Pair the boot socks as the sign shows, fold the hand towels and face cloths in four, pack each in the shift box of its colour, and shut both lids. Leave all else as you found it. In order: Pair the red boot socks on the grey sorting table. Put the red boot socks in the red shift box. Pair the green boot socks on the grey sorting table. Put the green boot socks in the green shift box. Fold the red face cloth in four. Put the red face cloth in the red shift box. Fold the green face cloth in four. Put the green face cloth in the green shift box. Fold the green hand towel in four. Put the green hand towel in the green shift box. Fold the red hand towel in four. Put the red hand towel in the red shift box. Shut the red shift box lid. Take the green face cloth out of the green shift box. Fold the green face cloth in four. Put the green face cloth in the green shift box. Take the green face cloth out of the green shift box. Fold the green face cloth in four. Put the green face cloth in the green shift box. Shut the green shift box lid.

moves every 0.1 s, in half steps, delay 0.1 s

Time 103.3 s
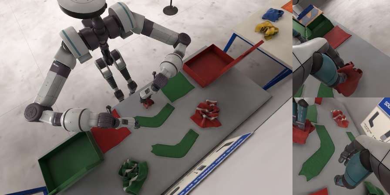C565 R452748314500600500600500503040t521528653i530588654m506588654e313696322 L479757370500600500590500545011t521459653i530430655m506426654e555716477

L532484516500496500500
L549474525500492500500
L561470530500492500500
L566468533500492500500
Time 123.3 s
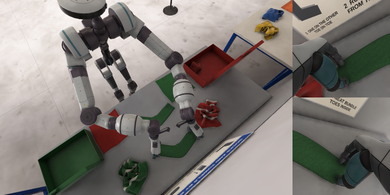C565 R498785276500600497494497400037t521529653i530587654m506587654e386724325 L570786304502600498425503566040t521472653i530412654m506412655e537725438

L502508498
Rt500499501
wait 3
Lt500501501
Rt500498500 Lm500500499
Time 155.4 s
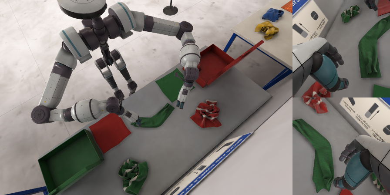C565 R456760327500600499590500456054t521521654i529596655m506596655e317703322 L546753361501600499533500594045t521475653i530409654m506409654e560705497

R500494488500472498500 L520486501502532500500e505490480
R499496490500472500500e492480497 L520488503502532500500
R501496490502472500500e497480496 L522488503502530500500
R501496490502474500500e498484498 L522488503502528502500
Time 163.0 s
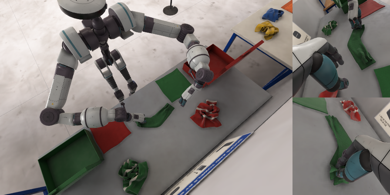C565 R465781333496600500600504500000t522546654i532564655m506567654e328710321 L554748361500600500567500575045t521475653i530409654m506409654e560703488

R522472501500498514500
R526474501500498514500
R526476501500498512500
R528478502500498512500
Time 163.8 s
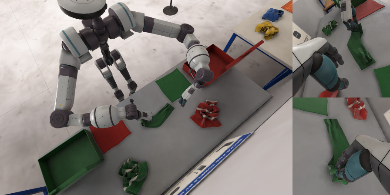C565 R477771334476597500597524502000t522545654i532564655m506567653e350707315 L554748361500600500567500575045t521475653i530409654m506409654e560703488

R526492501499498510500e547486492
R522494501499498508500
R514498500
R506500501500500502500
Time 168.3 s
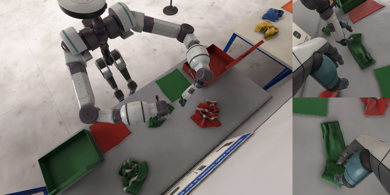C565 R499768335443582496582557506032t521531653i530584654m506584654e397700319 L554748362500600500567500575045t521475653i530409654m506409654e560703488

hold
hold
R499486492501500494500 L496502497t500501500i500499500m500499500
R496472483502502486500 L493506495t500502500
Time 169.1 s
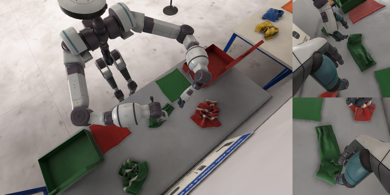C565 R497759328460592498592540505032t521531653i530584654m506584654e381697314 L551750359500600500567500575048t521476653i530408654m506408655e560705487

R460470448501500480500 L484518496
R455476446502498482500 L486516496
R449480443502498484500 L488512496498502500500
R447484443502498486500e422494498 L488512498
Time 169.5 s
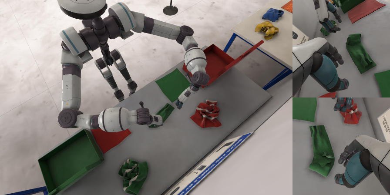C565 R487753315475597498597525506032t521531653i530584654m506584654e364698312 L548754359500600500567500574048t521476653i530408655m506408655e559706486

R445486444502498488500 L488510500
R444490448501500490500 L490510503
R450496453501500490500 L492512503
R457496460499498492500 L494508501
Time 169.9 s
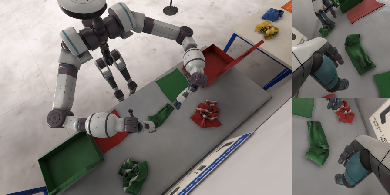C565 R477751305482598499598518507032t521531653i530584654m506584654e349697313 L545756359500600500567500574048t521476653i530408655m506408655e559707487

R466498469499498494500 L498506502
R477500479501500496500 L500504502
R489502491 L500502500
R497500496
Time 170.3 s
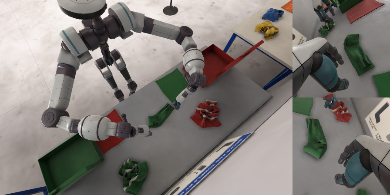C565 R472751300486599499599514508032t521531653i530584654m506584654e342697314 L545757359500600499567500574048t521476653i530408654m506408655e559708487

hold
hold
R496498497500500498500t500498500i500502500m500502500 L488506502t500499500i500501500m500501500
R493498495t500494500i500506500m500506500 L477516505500502502500
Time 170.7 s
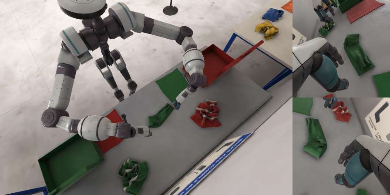C565 R472751300486599499599514508033t521531653i530584654m506585654e342697314 L544757359500600499567500574048t521476653i530408655m506408655e559708487

R485498490500498498500t500491500i500509500m500509500e484492500 L467526508
R482496485501498496500t500489500i500511500m500511500 L459532509
R476494481501498496500t500489500i500511500m500511500 L459538509
R473498478501498496500 L460538509
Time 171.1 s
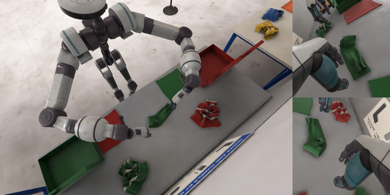C565 R468750297488599499599512509056t521520653i530596655m506597654e338696314 L536764361500600499568501573046t521475653i530409654m506409655e558711489

R469498474501498494500t500496500 L465544507500500502500e495514509
R467500472501498494500i500501500 L467548506e493514507
R462498469501498492500 L473550505
R460500466501498490500 L477550503498500502500
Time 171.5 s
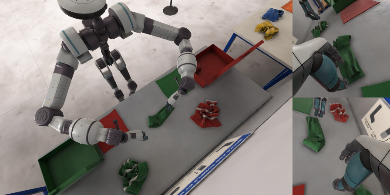C565 R461749291493600499599507511064t521516653i530600654m506601654e331696316 L529774362499600499568501573046t521475653i530409654m506409655e556715490

R460502466501500490500 L482548502
R465500471501500492500 L486540500
R473500478501500494500 L492530499
R482500484 L496522499
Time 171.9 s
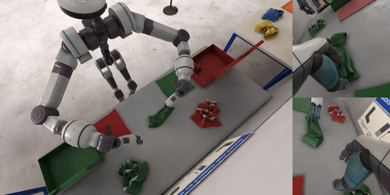C565 R454749285500600500599500511064t521516653i530600654m506601654e323697318 L526782362498600498568502573046t521475653i530409654m506409655e554719491

R491502491
L500502500
hold
hold
hold
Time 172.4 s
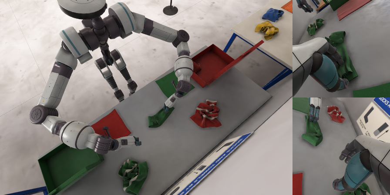C565 R453750284500600500599500511064t521516653i530600654m506601654e323697319 L526784362498600498568502573046t521475653i530409654m506409655e554720491

L500502500
L500506500
L500506500
L500506500
L500506500
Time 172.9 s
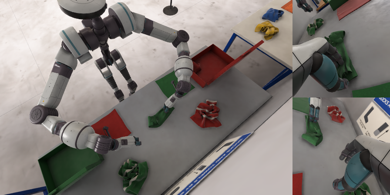C565 R453750284500600500599500511064t521516653i530600654m506601654e323697319 L526785362498600498568502573046t521475653i530409654m506409655e554720491

L500506500
L500506500
hold
L500506500
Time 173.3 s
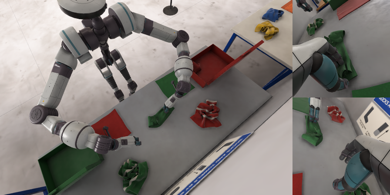C565 R453750284500600500599500511064t521516653i530600654m506601654e323697319 L526785362498600498568503573046t521475653i530409654m506409654e554720491

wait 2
Lt500497500i500503500m500503500
R500500500 L498506500t500495500i500504500m500505500
L496506497i500504500
L496506497t500496500i500504500m500505500
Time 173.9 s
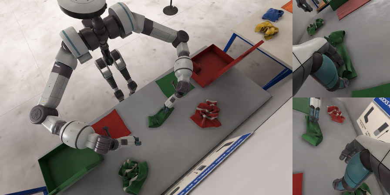C565 R453750284500600500599500511064t521516653i530600654m506601654e322697319 L525785362498600498568503573039t521472653i530412654m506413654e554721490

L496506497t500496500i500504500m500505500
L496506497t500496500i500504500
L497506496t500496500i500504500m500505500
Lt500495500i500504500m500505500
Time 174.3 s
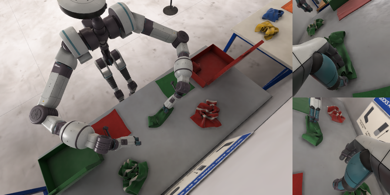C565 R453750284500600500599500511064t521516653i530600654m506601654e322697319 L524785361498600498568503573030t521468653i530417654m506418654e553721489

L498508498i500504500
L496508497t500495500m500505500
L497508496t500495500i500504500m500505500
L497506496t500495500
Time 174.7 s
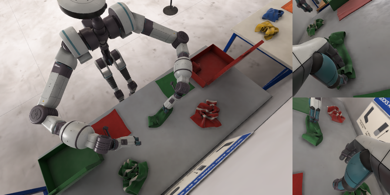C565 R453749284500600500599500511064t521516653i530600654m506601654e322697319 L523785360498600498568503573020t522462653i530421654m506423654e553721488

L496506497t500495500i500503501m500504501
L496508497t500495500i500503501m500504501
L497508496t500495499i500503500m500505500
L497508496t500494500i500505500m500506500
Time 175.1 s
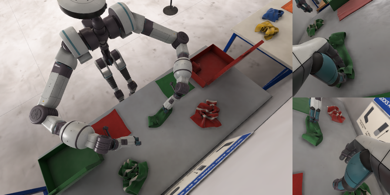C565 R453749284500600500599500511064t521516653i530600654m506601654e322697319 L523785359498600498568503573010t522457654i530426654m506428655e553722488

Li500504500m500506500
Lt500495500m500505500
Lt500498499i500505500m500506499
Li500505500m500506500
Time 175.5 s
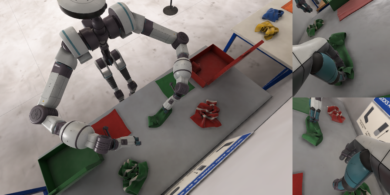C565 R453749284500600500599500511064t521516653i530600654m506601654e322697319 L522785358498600498568503573005t522456654i530429655m506433655e553722487

L502506500i500506500m500501500
Lt500490497i500505498m500502498
L502508502t502477493i500512495m501506496
L502508502t503467487i499518491m501510494
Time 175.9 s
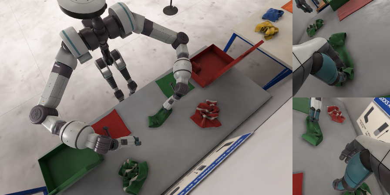C565 R453750284500600500599500511064t521516653i530600654m506601654e322697319 L522785358498600498568503573000t522454653i530432655m506435654e553722487

Lt504466486i499520491m501511495
hold
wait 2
L498498498502502498500
L497490496504504497500
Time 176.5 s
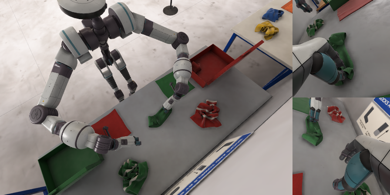C565 R453750284500600500599500511064t521516653i530600654m506601654e322697319 L522785358499600499569502573000t522453653i529432655m505436654e553722487

L491478493505506495500
L487468490507508493500t504468486
L483466488507508493500
L482468485507506493500
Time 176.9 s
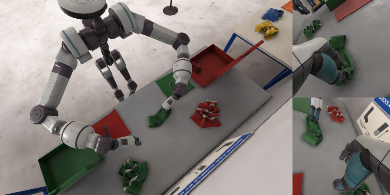C565 R453749284500600500599500511064t521516653i530600654m506601654e322697319 L520779357503600503572496569000t522453653i529432655m505436654e554719481

L482470485507506493500
L480470483507508493500
L478474483507508493500
L476476483507506493500
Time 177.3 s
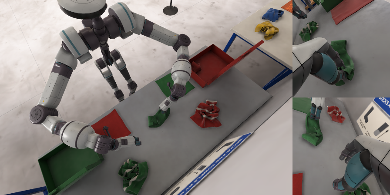C565 R453749284500600500599500511064t521516653i530600654m506601654e322697319 L516773354509599507575489565000t522452653i529432655m505436654e554717473

L474476480507506493500
L474478480507508493500
L474480480507508493500
L473482478507506493500e494484453
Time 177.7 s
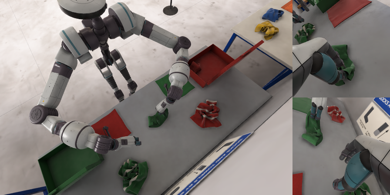C565 R453749284500600500599500511064t521516653i530600654m506601654e322697319 L511768350514598512578481560000t522452653i529432655m505437654e553714464

L471484478507506491500
L471486478505506491500
L471490478505506493500
L476492483505506495500
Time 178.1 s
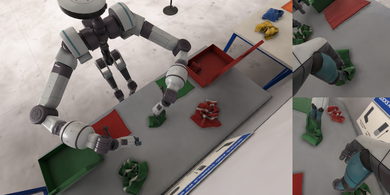C565 R453750284500600500599500511064t521516653i530600654m506601654e322697319 L505765345521597515579474556000t522452653i529432655m505437654e551712454

L481494487503504496500
L489496491503502496500
L495500495
hold
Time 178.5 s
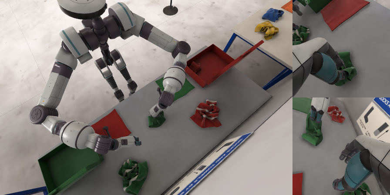C565 R453749284500600500599500511064t521516653i530600654m506601654e322697319 L502764343524596517579471554000t522452653i529432655m505437654e549711449

hold
hold
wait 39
L493498495500502498500
L485496490501504496500
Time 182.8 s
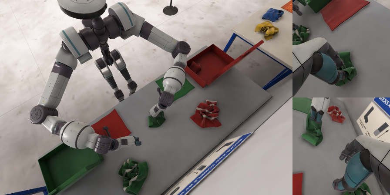C565 R453750284500600500599500511064t521516653i530600654m506601654e322697319 L502764343524596517579471554000t522452653i529432655m505437654e549711449

L476496485503506494500
L472498480505506495500
L471498478505506493500
L469498478503506492500
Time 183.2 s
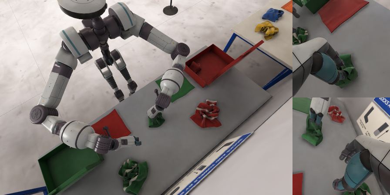C565 R453750284500600500599500511064t521516653i530600654m506601654e322697319 L497764339528594518580467550000t522452653i529432655m505437654e546710441

L470504480503506492500
L472510480505506491500e481490457
L472512480505508491500
L472512480505508491500
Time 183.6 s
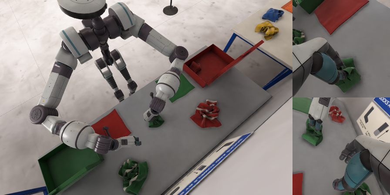C565 R453750284500600500599500511064t521516653i530600654m506601654e322697318 L491765335535592519580460545000t522452653i529432655m506437654e542709432

L472518482503508490500
L474520482503508490500
L478522483505506491500
L478522483503506490500
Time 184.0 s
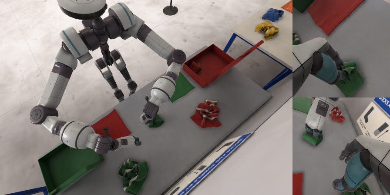C565 R453750284500600500599500511064t521516653i530600654m506601654e322697318 L486769331542588520579453539000t522452653i529432655m506437654e536709424

L480526485503508490500
L481528487503506490500
L483526488503504490500
L487522490503504492500
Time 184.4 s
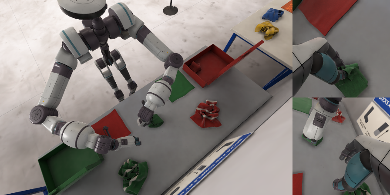C565 R453750284500600500599500511064t521516653i530600654m506601654e322697318 L482774328549584521577446534000t522452653i529432655m506437654e531710418

L491516491503504494500
L497512496
L498508498
L498502500
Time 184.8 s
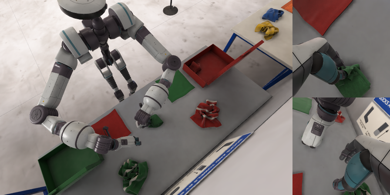C565 R453750284500600500599500511064t521516653i530600654m506601654e322697318 L481778327553582522576443531000t522452653i529432655m506438654e529711416

hold
hold
L502498500
L504498501t502479491i500511494m501501497
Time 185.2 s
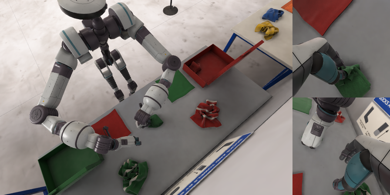C565 R453750284500600500599500511064t521516653i530600654m506601654e322697318 L481777327552582522576443531000t522452653i529432655m506438654e529710416

L506496503t500500498i500496499m500488500
L506496503t499514500i500485500m500484500
L506494503t499518501i500484501m500484501
L506496503t499518501i500486500m500486501
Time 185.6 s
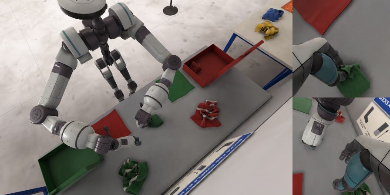C565 R453750284500600500599500511064t521516653i530600654m506601654e322697318 L482776327552582521576443531020t522462653i530420654m506423654e530710417

L508496503t500508500i500495500m500493501
L508496501t500501500
L506496501
L504496503i500501500
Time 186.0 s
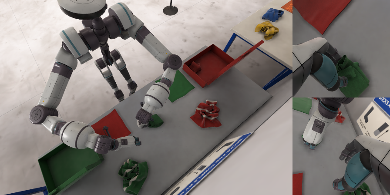C565 R453750284500600500599500511064t521516653i530600654m506601654e322697318 L483776327552582521576443531033t521469653i530415654m506416655e530710417

L500490500
L496484497
L490476497e499482492
L488472496
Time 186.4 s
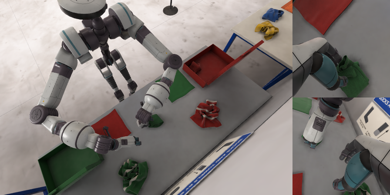C565 R453750284500600500599500511064t521516653i530600654m506601654e322697319 L483772327552582521576443531032t521468653i530416654m506416655e531708417

L487464494
L486466496
L490476497
L496492497
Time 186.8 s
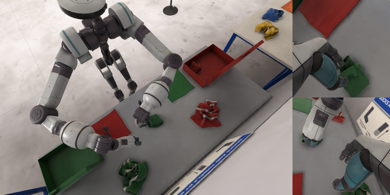C565 R453750284500600500599500511064t521516653i530600654m506601654e322697319 L480766326553582521576443531032t521468653i530416654m506416655e530705415

hold
hold
hold
R502500500 L510484499497498504500
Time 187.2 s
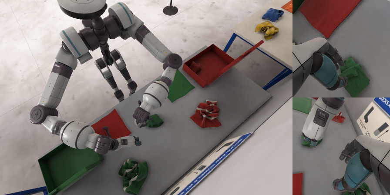C565 R453750284500600500599500511064t521516653i530600654m506601654e322697319 L480766326552582521576443531032t521468653i530416654m506416655e530705415

R502500502500498500500 L524468499494494511500
R505500505 L540454499492490517500
R509500505500496500500 L550450503491488521500
R511500508498494500500 L558454508489488523500
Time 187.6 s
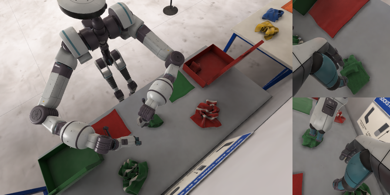C565 R454750285500600500599500513064t521516653i530600654m506601654e323697318 L487757326542589520580454539032t521468653i530416654m506416655e536703421

R513500508498494500500 L563466510489486521500
R517502512500492500500 L569476515492486517500e541500560
R519500513500490500500e517498494 L570480517492486513500e539496558
R522500515500490500500 L574486520492486511500e535498559
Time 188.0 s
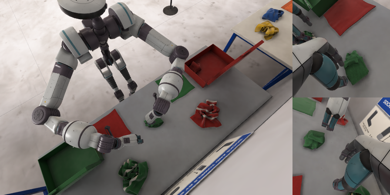C565 R457750287500600499598500519064t521516653i530600654m506601654e326698317 L501751329528595516580468550032t521468653i530416654m506416655e545703434

R524500519500490500500 L574488524493486509500
R525500522500490500500 L573488526493486509500
R525502522500490500500 L571492528493486509500
R527502522502492500500 L571492528493486507500
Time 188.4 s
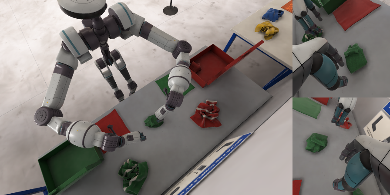C565 R463750292500600500596500527064t521516653i530600654m506601654e331699316 L518748335519597513576477561032t521468653i530416654m506416655e551704447

R530500520500492500500 L571494529495488507500
R529500522500492500500 L570494531495490507500
R529502524500492500500 L570496533493488507500e520496559
R531504526500492500500 L568498535493488507500e520496559
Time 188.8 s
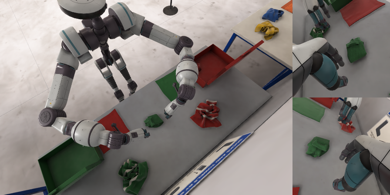C565 R469750296500600500595500532064t521516653i530600654m506601654e337700315 L531747341513599510572484568032t521468653i530416654m506416655e555705460

R531502526500492500500 L566498535495490507500e515498554
R527502522500494500500 L560500534495492507500
R526500518500494498500 L553496527495492505500
R518504516 L537502523497494504500
